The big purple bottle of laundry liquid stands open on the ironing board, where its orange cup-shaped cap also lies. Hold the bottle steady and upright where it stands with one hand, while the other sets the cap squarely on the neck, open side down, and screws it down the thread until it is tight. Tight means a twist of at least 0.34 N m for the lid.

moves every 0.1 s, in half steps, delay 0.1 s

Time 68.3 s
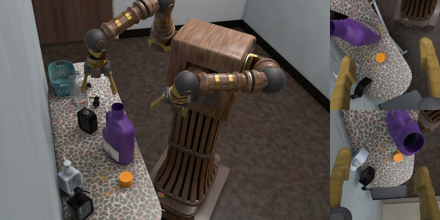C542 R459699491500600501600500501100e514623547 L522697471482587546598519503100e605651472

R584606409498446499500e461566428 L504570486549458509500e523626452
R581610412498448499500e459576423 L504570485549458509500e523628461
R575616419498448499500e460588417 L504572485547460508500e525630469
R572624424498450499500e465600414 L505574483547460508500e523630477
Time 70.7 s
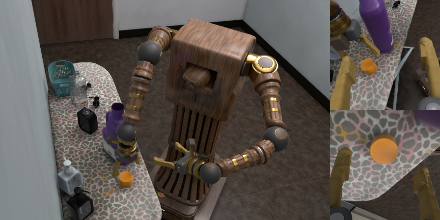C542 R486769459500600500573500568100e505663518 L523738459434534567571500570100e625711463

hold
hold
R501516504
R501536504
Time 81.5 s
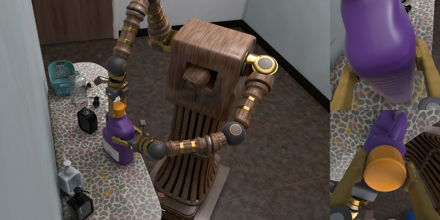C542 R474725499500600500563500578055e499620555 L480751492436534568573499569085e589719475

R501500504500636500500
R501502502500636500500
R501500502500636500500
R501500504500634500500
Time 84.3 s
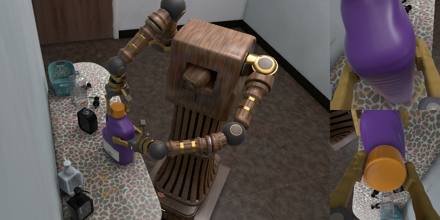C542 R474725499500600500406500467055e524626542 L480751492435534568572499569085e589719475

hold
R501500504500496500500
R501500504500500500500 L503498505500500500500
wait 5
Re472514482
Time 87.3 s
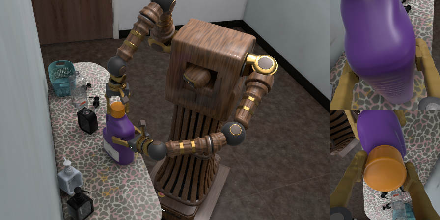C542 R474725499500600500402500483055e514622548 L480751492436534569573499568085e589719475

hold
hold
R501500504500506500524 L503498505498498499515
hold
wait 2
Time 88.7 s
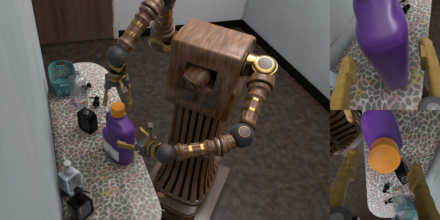C542 R474713499500600500401500486080e516618554 L488746484435535568572500569100e597716470

R501444502 L540480467
R501468504 L523486483
R501484502
hold
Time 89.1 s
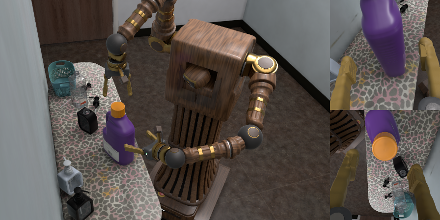C542 R474702499500600500401500486080e518616558 L495743477435534568572500569100e603714467

hold
hold
hold
hold
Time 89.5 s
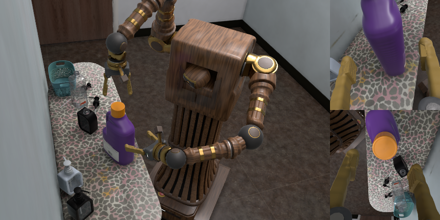C542 R474702499500600501401500486080e518616558 L495742476435534568572499569100e603714467

hold
hold
hold
hold
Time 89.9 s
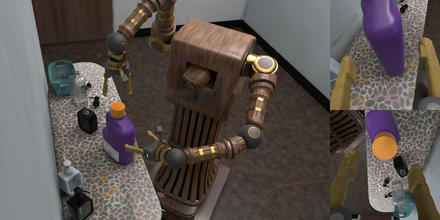C542 R474702499500600501401500486080e518616558 L495742476435534568572499569100e603714467

done
